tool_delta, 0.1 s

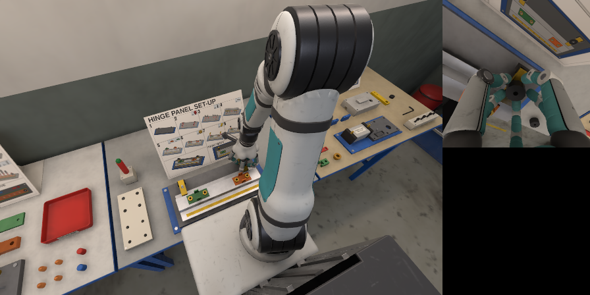R 98 739 434, 0 100 0, 100 0 6, 40, tips 0 -28 146, 26 -8 146, 17 22 147, -16 23 146, -27 -9 146. Base. Head -23 55. Camera 818, 0 82 57, 100 0 0

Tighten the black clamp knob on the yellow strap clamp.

R500500501500500447499i500500501m500500500r500500500l499500500 B500500500
